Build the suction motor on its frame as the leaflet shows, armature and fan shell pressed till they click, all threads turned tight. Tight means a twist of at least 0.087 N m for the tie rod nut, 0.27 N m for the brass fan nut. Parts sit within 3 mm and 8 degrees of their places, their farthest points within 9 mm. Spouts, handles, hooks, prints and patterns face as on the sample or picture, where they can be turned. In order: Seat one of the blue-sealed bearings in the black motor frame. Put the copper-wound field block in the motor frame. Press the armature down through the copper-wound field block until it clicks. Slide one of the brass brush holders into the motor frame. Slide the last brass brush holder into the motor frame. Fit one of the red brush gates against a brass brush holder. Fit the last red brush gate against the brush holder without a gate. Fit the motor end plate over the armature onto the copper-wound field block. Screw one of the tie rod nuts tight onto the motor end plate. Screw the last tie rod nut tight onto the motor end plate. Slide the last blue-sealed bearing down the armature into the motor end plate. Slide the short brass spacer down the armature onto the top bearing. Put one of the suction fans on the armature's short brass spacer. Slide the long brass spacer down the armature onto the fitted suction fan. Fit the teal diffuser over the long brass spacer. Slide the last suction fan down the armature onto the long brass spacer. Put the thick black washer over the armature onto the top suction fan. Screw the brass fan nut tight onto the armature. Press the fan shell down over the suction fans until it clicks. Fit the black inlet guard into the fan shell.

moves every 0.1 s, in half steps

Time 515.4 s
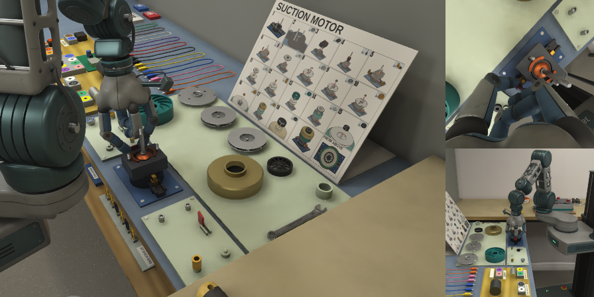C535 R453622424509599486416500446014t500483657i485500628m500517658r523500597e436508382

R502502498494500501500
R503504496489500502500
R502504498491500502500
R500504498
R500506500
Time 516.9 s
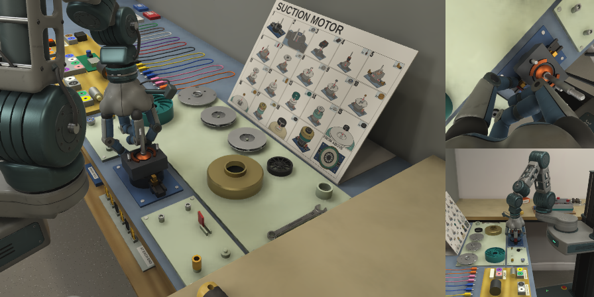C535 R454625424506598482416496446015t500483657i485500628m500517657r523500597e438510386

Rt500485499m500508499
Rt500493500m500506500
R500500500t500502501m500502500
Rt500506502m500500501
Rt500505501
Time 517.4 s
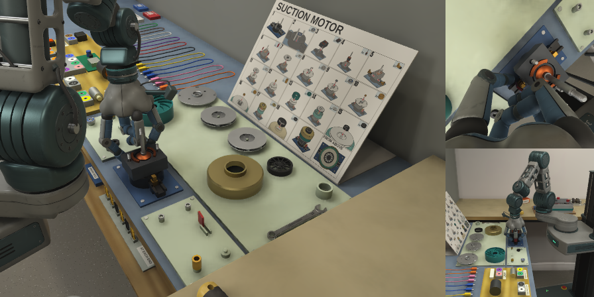C535 R454626423506598482416496446032t500474658i485500628m500525658r523500597e438510387

Rm500499500
hold
hold
R497484506
R494466511
R491456513
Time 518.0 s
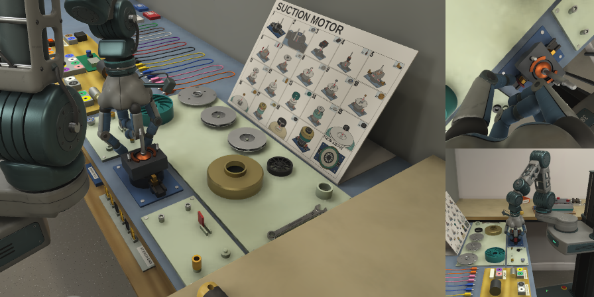C535 R453621425506598483416496446030t500476658i485500628m500524657r523500597e437509385

R491456515
R494462509
R500468500500504500500
R513456484500512500500
R524440470502520498500
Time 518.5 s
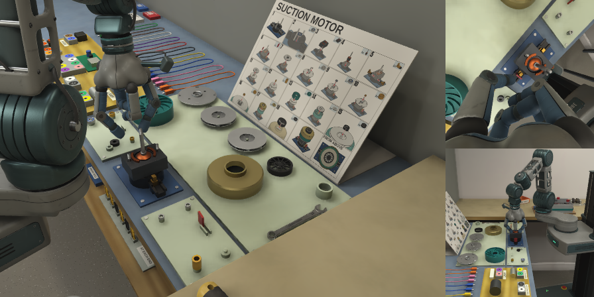C535 R453611425506598483414496449030t500476658i485500628m500524657r523500597e436507378

R535426458502530498500
R539422455502536500500
R537442458500534500500
R529466465500528500500
R521486474500520498500
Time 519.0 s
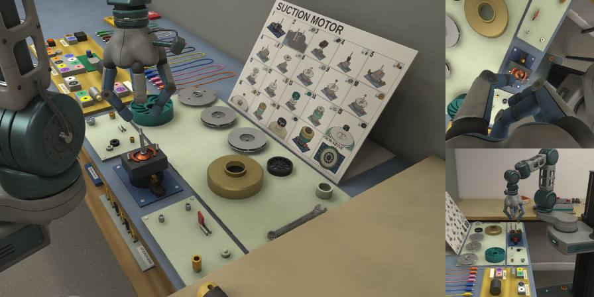C535 R462595414501599484403498477030t500476658i485500628m500524657r523500597e433506363

R521498476500518498500
R529514465500526500500
R542528449500538500500
R556540433500550498500e512502488
R566550423500558498500
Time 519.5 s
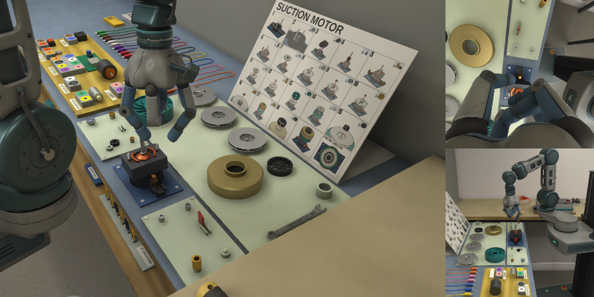C535 R473601401497599485400499510030t500476658i485500628m500524657r523500597e434507360

R569554418500562498500
R569554420498562498500
R564550423498558500500
R558544430498552500500
R543534447498538498500
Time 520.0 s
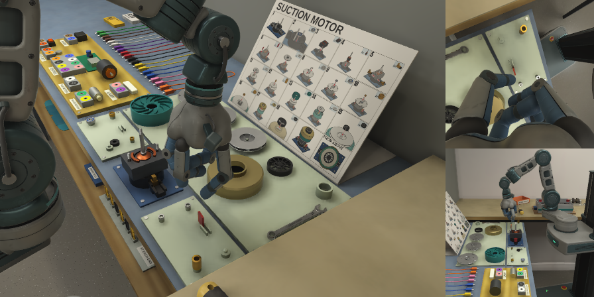C535 R489615381489599487419498558030t500476658i485500628m500524657r523500597e444509360

R527522466496524497500
R513510484498512498500
hold
hold
hold
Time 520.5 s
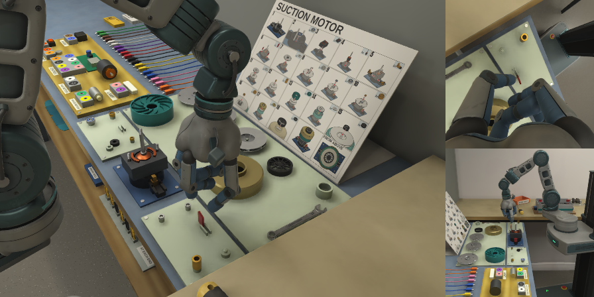C535 R492617378489599487424500564030t500476658i485500628m500524657r523500597e447510360

hold
R500506500500516500500
R498512498500534500500
R499520496500550500500
R498524498500556500500
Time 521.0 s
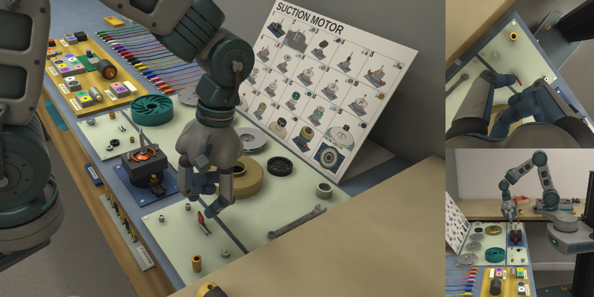C535 R491620378486599490444500583030t500476658i485500628m500524657r523500597e449510360

R498528498500544500500
R500530498500524500500
R500526498
R500520500500502500500
R498512500
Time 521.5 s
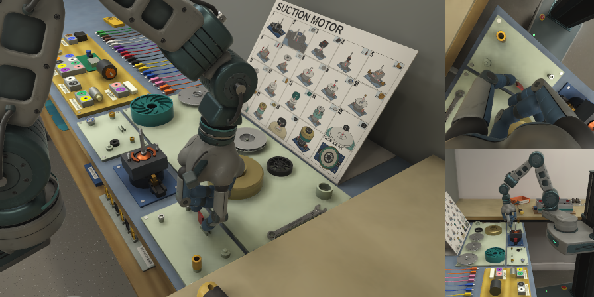C535 R491626377484598493458500591030t500476658i485500628m500524657r523500597e454512361

hold
hold
hold
Rt500509500m500492500
hold
hold
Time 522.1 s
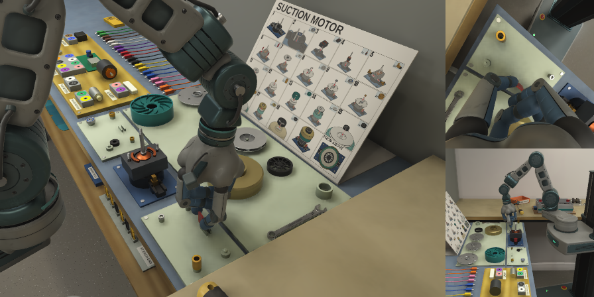C535 R491627377484598493458500591017t500483658i485500628m500519658r523500597e454512361

Rm500496500
Rt500502499m500495499
Rt500503499m500493499
Rt500504498m500491498
Rt500505497m500490496
Rt500506497m500489495
Rt500507496m500490494
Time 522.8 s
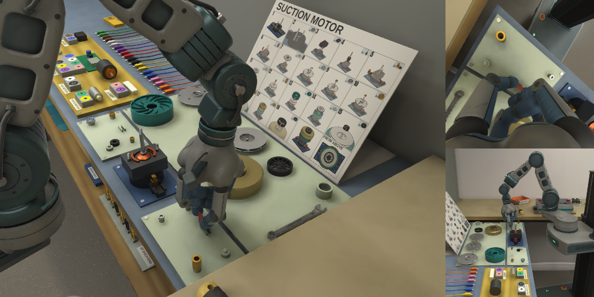C535 R491627377484599493458500591014t500483658i485500628m500516659r523500597e454512361

hold
hold
R500482502500502500500
R497466506500506500500
R485458515498526498500
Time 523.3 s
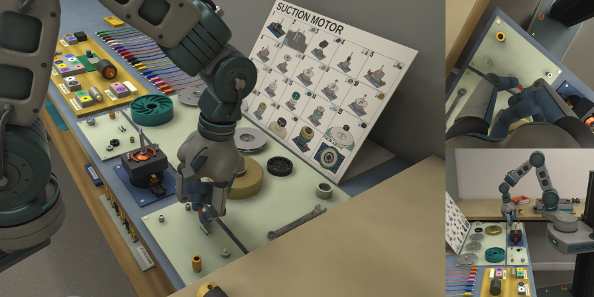C535 R491623378484599493459500591014t500484657i485500628m500517658r523500597e452511361

R473462525499546496500
R463470536501564494500
R458478541501574494500e458488486
R455482544502580498500e460492488
R455482544502580500500e459492492
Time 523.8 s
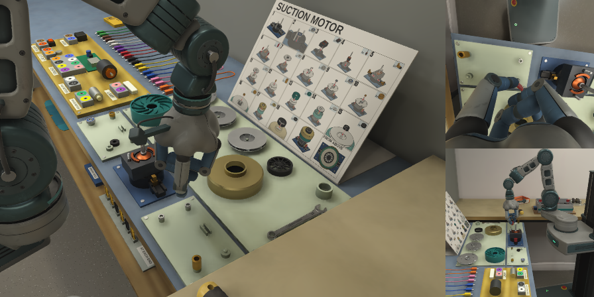C535 R483616386487599500508501600014t500484657i485500628m500517658r523500597e440507358

R455482544502580500500e457494492
R455482544504580503500e463496483
R457484541505576505500e472500474
R462486537505568505500e481500472
R472494527503550505500e492500480
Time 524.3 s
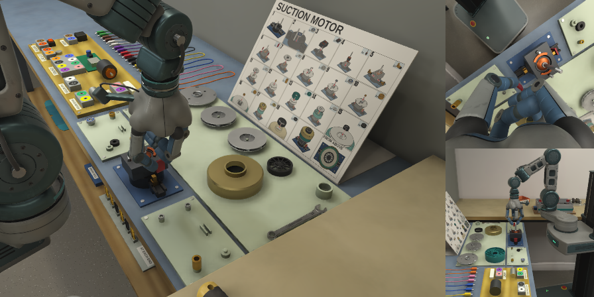C535 R470611399491599512575499566014t500484657i485500628m500517658r523500597e431506353

R483504515501530504500e502500490
R493526507502514502500e516502503
R497544504502506500500e526502511
R500548502e530506516
R500540500e526508515
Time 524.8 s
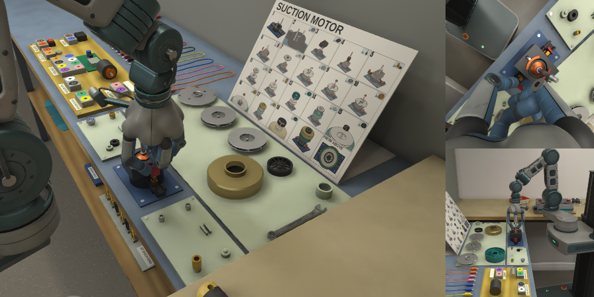C535 R468619401491599514584500554014t500484657i485500628m500517658r523500597e435507354

R500524500
hold
hold
hold
hold
R500500500502502500500
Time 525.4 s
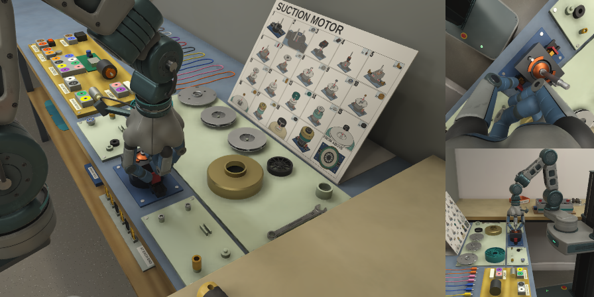C535 R468622401491599514584500554014t500484657i485500628m500517658r523500597e437508355

R498500500509502498500
R498502498513502494500
R496504497
R498506502e500506492
R499508504
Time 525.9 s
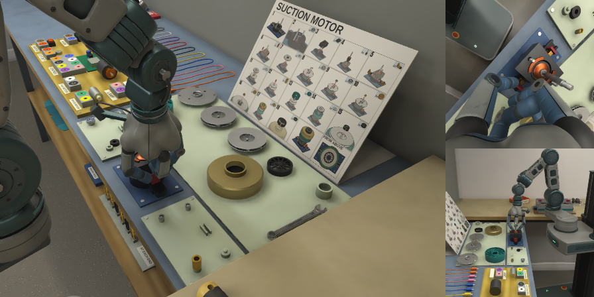C535 R467622401494598520585494553014t500484657i485500628m500517658r523500597e436508352

R498508500
R500510500498500498500
R500510502496500497500
R500510502
R500512500
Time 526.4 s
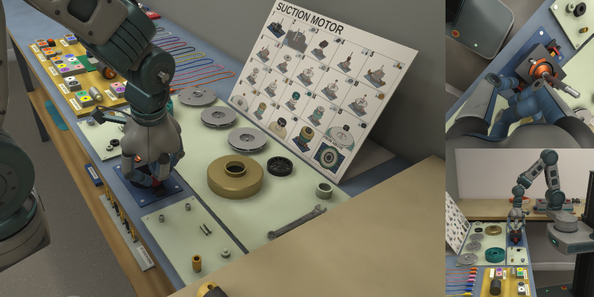C535 R467625402495598519585494553014t500484657i485500628m500517658r523500597e437508354

hold
Rt500500501m500498499
Rt500501502
Rt500501502m500496498
Rt500491501m500505499
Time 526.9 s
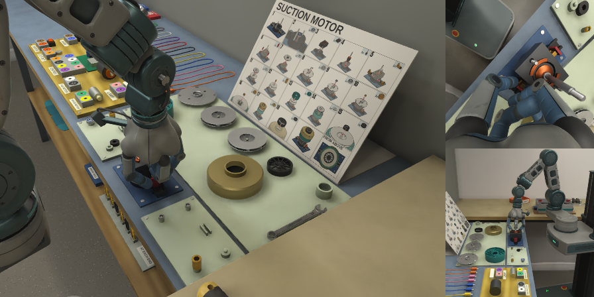C535 R467625401495598519585494553015t500483659i485500628m500517658r523500597e437509354

Rt500488497m500508499
Rt500488497m500508499
Rt500495498m500507500
Rt500501501m500502501
Rt500504501m500499501
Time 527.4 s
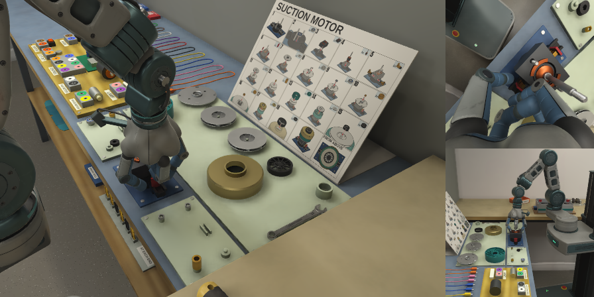C535 R467626401495598519585494553036t500472657i485500628m500526657r523500597e437509354

hold
Rt500503500
hold
hold
hold
R503484494t500488500i542500527m500511499r464500552
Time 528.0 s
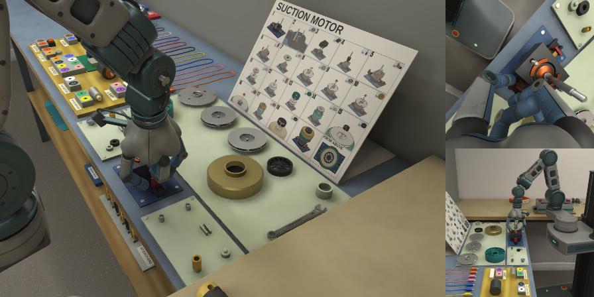C535 R467626401495598519585494553029t500476657i485500628m500524658r523500597e437509354

R506466491t500476500i554500527m500523500r437500559
R507452485t500467500i567500523m500534500r427500556
R507442495t500463500i565500507m500538500r424500532
R504438503i569500498r449500508
R500440508i559500490m500517499
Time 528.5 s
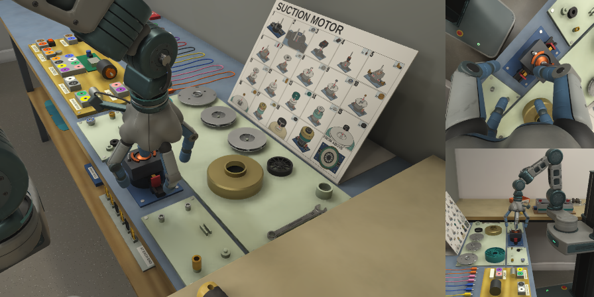C535 R469615397495598520585494553104t500437658i549500659m500560658r449500658e430507346

R500440512i551500487
R499440518i547500486
R496442522i548500486
R497446528502498500500i548500485
R497464526500498500500i530500491
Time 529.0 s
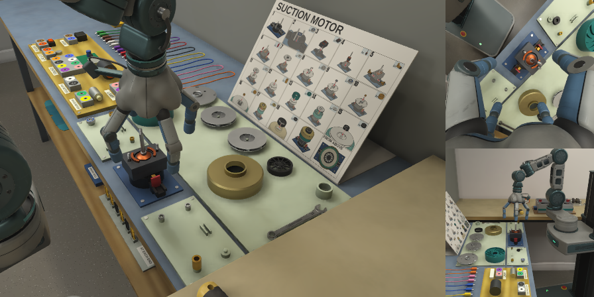C535 R469600400495598519584494554124t500429658i598500649m500571657r429500658e425506343

R502480521498496500500i483500506
R506486540498492500500i474500508
R510486565498488498500i474500508
R513486582496486497500i484500504
R513484588497484495500
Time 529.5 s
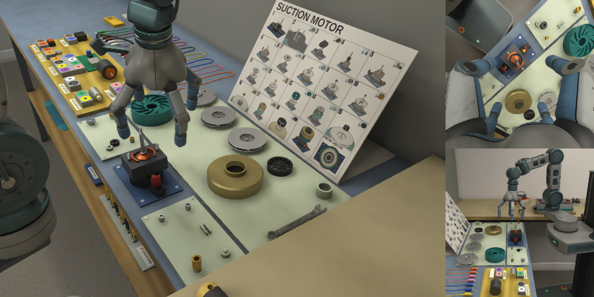C535 R471595412495599516579494560124t500428658i575500657m500571657r429500658e431507350

R510490573497486495500
R506496552498490498500
R505500538498494498500i499500500
R505504540498494498500
R509516559498490498500e529512548
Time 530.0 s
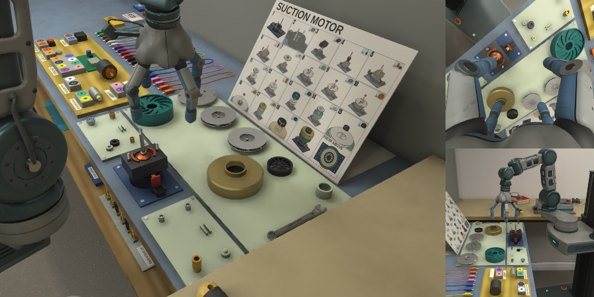C535 R473594426496599513574494567124t500428658i572500657m500571657r429500658e437507362

R513526580496484497500e539520571
R514536598495480495500
R515540613495480495500
R516542615497480495500
R517542613497480495500
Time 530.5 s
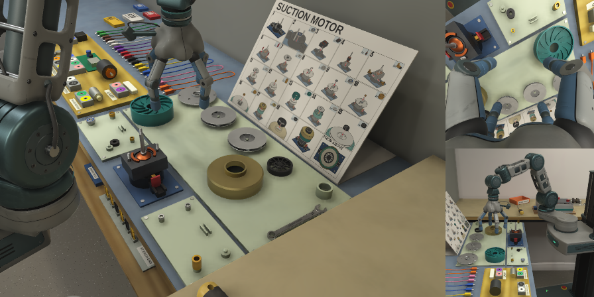C535 R477602450497600508563495578124t500428658i572500657m500571657r429500658e448514387

R517542613497478495500
R516542615495478495500
R516542615494478497500
R515542613496480497500
R516540607497480495500
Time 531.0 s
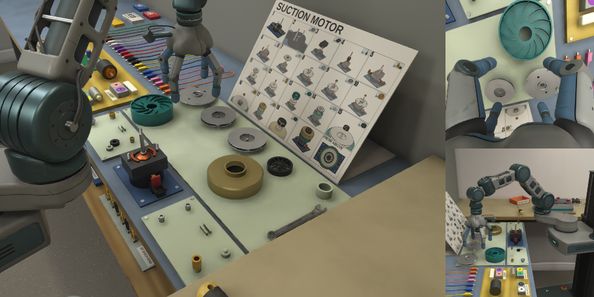C535 R481614482498600502544499590124t500428658i572500657m500571657r429500658e454528418

R514534596497482495500
R510526573498486498500
R507518548498492498500e501542547
R506508524500496498500
hold
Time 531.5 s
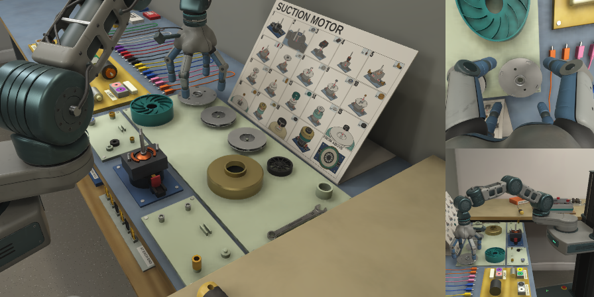C535 R483621499499600499534501594124t500428658i572500657m500571657r429500658e455541435

hold
hold
hold
hold
R500494500500486500500
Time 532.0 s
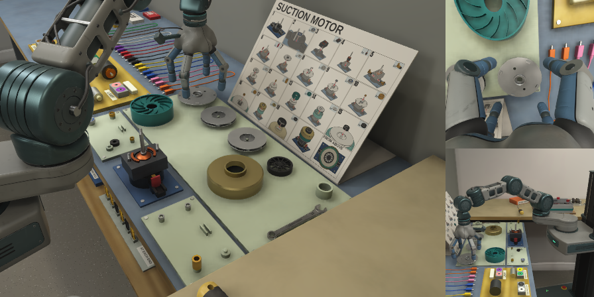C535 R484620499500600500534500594124t500428658i572500657m500571657r429500658e455541435

R500490500500470500500
R500494500500452500500
R500502498500442500500
R500506498500446500500
R500506500500456500500
